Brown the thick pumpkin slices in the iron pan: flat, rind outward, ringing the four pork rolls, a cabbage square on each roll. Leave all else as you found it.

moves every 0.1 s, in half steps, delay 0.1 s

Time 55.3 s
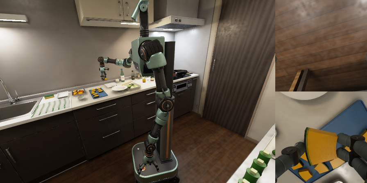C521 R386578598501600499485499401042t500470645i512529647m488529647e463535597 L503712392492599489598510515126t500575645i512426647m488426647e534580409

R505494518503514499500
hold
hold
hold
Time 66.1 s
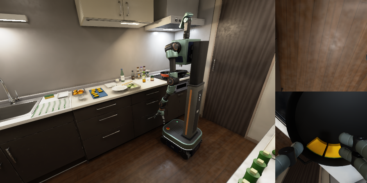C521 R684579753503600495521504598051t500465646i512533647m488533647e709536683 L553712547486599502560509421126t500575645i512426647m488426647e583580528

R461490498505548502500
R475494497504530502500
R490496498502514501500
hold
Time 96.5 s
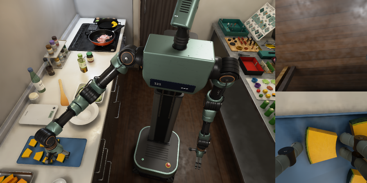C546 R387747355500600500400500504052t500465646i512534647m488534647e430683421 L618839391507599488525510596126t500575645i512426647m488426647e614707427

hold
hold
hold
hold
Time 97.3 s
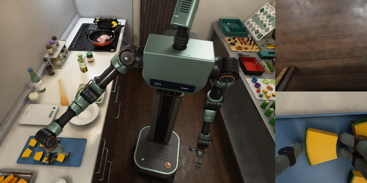C546 R387747355500600500400500504053t500465646i512535647m488534646e430683421 L618839391507599488525510596126t500575645i512426647m488426647e614707427

hold
Rm500500501
R502498502500500498500
hold
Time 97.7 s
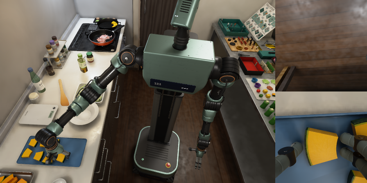C546 R387747355499600500400499504053t500465646i512535647m488535646e430683421 L618839391507599488525510596126t500575645i512426647m488426647e614707427

Rt500505500i500495500m500495500
hold
R500500502t500505500i500495500m500495500
Rt500505500i500495500m500495500
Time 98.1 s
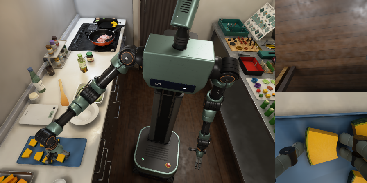C546 R387747355500600500400500504047t500468646i512532647m488533647e430683421 L618839391507599488525510596126t500575645i512426647m488426647e614707427

Rt500502500i500495500m500495500
Ri500499500m500499500
Rt500505499i500497499m500497499
Rt500507498i500495499m500496499
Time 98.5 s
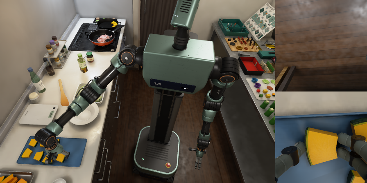C546 R387747355500600500400500504044t500470646i512530647m488531647e430683421 L618839391507599488525510596126t500575645i512426647m488426647e614707427

Rm500495499
R502498502t500507498m500494499
R502494502i500494499
R502486502
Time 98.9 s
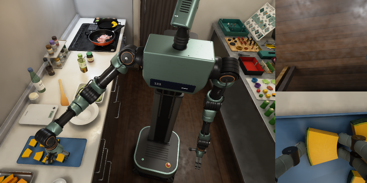C546 R387747355500600500400500504043t500471645i512531647m488531647e430683421 L618839391507599488525510596126t500575645i512426647m488426647e614707427

R500472502
R500458502
R498432500498494500500
R494404499496488499500
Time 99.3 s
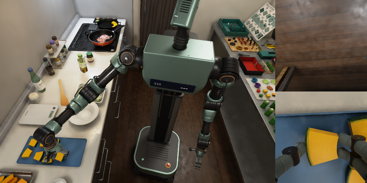C546 R387742355500600500400500504042t500471645i512530647m488530647e428682422 L618839391507599488525510596126t500575645i512426647m488426647e614707427

R487382506498482498500
R485376520500478500500
R480384541500478500500
R473402561502480500500
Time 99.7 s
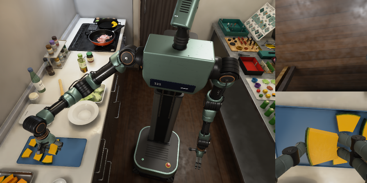C546 R384719356500600498400500491042t500471645i512530647m488530647e421673426 L618839391507599488525509596126t500575645i512426647m488426647e614707427

R473434561502486500500
R478468546502492500500
R488488526
hold
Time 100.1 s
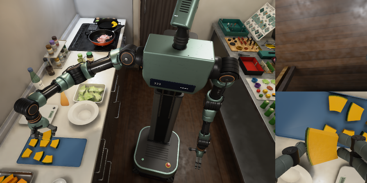C546 R378704368500600500402500480042t500471645i512530647m488530647e412660438 L618839392507599488525510596126t500575645i512426647m488426647e614707427

hold
hold
hold
hold
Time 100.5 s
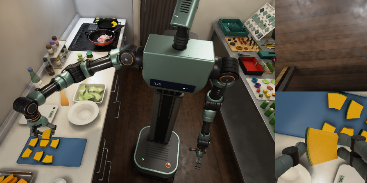C546 R378704368501600500402501480042t500471645i512530647m488530647e412659439 L618839391507599488525509596126t500575645i512426647m488426647e614707427

B498499498
B495495493
B490490486
B484486480
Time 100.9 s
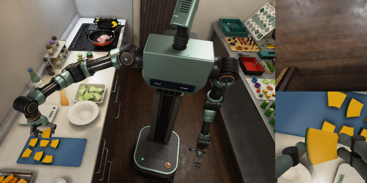C546 R377704370501600500402501481042t500471645i512530647m488530647e411659441 L617839392507599488526509596126t500575645i512426647m488426647e613707427

B478482474
B474478468
B470474462
B466471456
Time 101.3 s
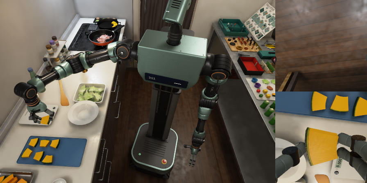C546 R366704395501600500401501488042t500471645i512530647m488530647e406658463 L607839397506599488534509594126t500575645i512426647m488426647e606707433

B462468452
B458465447
B454462443
B451460439
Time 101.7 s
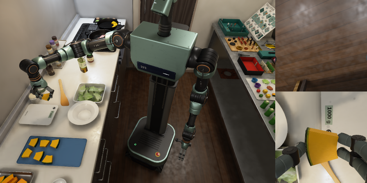C546 R351704441501600500400501503042t500471645i512530647m488530647e401658502 L590839408504599487547509588126t500575645i512426647m488426647e595707444

B449459437
B447457434
B446457433
B444456431
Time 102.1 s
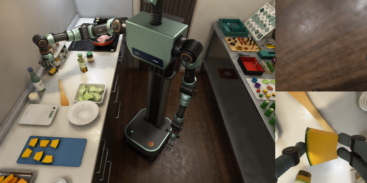C546 R343704506501600500402501522042t500471645i512530647m488530647e403658556 L571839427502599486563510577126t500575645i512426647m488426647e582707461

B443455430
B444455430
B446456432
B446457433
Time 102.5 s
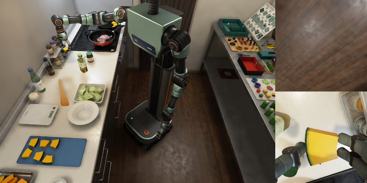C546 R348704577501600499409501542042t500471645i512530647m488530647e418658613 L555839452499599486578510562126t500575645i512426647m488426647e573707483

B446457434
B450459438
B453461441
B455463443
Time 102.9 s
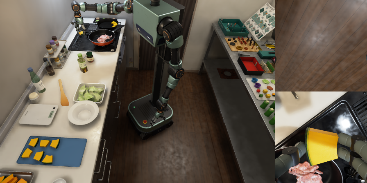C546 R367704642500600499420501560042t500471645i512530647m488530647e443658663 L544839478496599487589510545126t500575645i512426647m488426647e568707504

B459466448
B463469453
B467472458
B470475462
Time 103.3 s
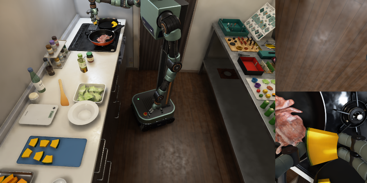C546 R392704690500600499430501572042t500471645i512530647m488530647e469659699 L540839500494599487595510530126t500575645i512426647m488426647e567707522

B475479468
B480482474
B486487481
B490491487
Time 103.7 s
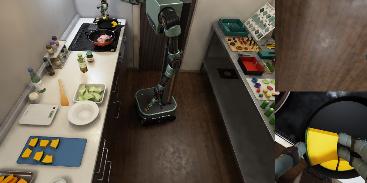C546 R411704718500600499438501579042t500471645i512530647m488530647e489659719 L539839514493599488597510520126t500575645i512426647m488426647e568707533

B495496494
hold
hold
hold
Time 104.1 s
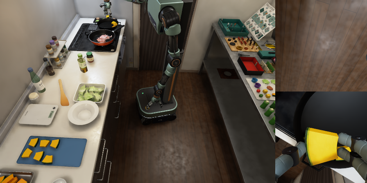C546 R416704725500600499440501580042t500471645i512530647m488530647e494659723 L539839517492599488598510518126t500575645i512426647m488426647e569707536

hold
hold
hold
hold
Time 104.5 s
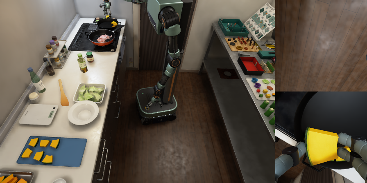C546 R415704724500600499440501580042t500471645i512530647m488530647e494659723 L539839517492599489598510518126t500575645i512426647m488426647e569707536

hold
hold
hold
hold
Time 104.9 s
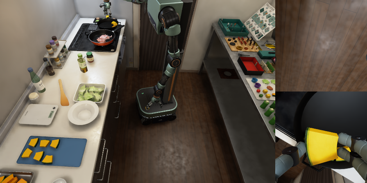C546 R415704724500600499440501580042t500471645i512530647m488530647e494659723 L539839517492599489598509518126t500575645i512426647m488426647e569707536

hold
R502510500496504499500
R500526502491508495500
R500550500484510490500
